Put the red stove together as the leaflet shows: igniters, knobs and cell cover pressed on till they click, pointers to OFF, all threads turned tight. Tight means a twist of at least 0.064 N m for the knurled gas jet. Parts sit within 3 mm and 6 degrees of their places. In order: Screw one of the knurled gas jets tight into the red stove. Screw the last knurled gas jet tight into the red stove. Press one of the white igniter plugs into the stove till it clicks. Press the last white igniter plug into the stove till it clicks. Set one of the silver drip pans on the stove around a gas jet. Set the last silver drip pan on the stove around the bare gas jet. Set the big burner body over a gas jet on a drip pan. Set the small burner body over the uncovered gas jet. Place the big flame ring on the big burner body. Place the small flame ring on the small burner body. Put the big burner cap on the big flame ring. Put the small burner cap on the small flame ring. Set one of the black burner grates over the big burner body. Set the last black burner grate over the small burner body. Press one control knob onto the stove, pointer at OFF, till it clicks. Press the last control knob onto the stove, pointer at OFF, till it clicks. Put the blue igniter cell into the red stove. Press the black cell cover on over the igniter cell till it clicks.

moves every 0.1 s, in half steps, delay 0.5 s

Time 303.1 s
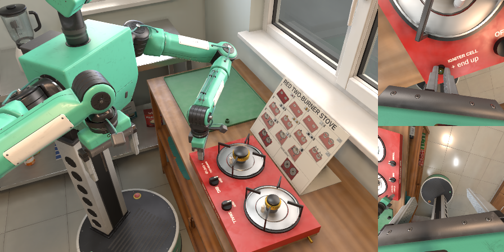C540 R449645388501600501427501432110e371618345 L501745486500600498476498403012e530676575

L498450508500500500525
L501438531503496499500
L504438559503490499500
L505464586502486501500e481462584
L505494604500482500500e465466605
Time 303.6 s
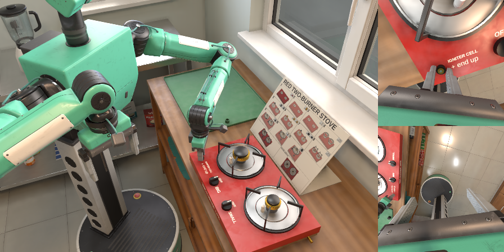C540 R449645388501600501427501432110e371618345 L501745486500600498476498403022e530676575

L503510609500480500500e453470613
L498512609500482500500e445466611
L495510608500482500500
L493510607500482500500
L489510607502482501500
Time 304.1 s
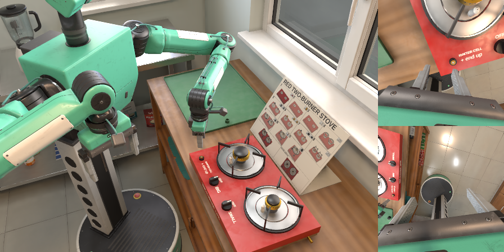C540 R449645388501600501427501432110e371618345 L502731498500600500482500402047e528668587

L484510607502480501500
L482510606500480500500
L479510605500482500500
L474512605500482500500
L472514599500482500500
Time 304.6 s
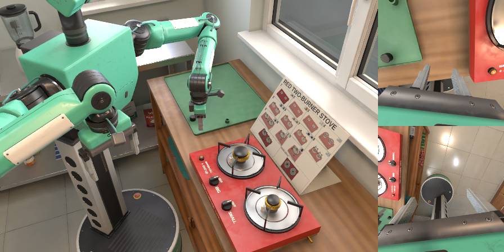C540 R449645388501600501427501432110e371618345 L502734527500600499500499400047e512657618

L474532585500484500500
L479552565500488500500
L490554537
L496544514
L499524502
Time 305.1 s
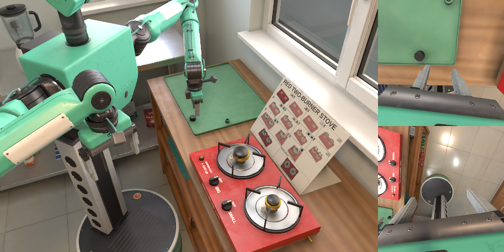C540 R449645389501600501427501432110e371618345 L497738557500600500518500402047e487639639

hold
L496498500500498500500
hold
L498498499
hold
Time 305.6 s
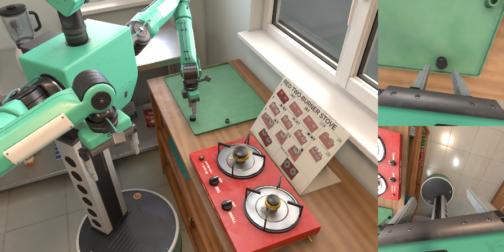C540 R449645388501600501427501432110e371618345 L493749572500600499527499404047e482633642

hold
L498500499
L499500497
hold
L498498499
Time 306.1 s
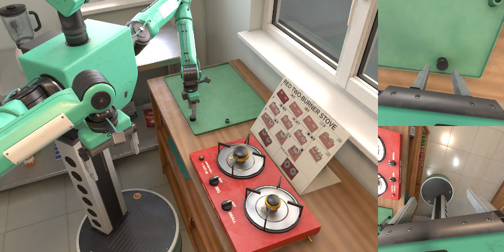C540 R449645389501600501427501432110e371618345 L493750572500600499528500404047e482634642

hold
hold
L496512500
L495526498
L496534498502500501500
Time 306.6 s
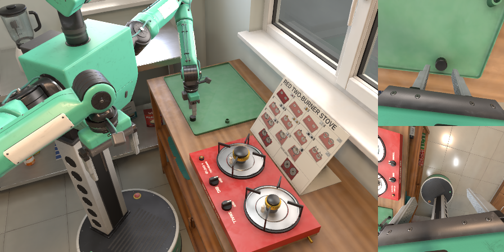C540 R449645388501600501427501432110e371618345 L493750571500600499528500404047e483634641

L498534499
L498530499
L497524501
L497512501
hold
hold
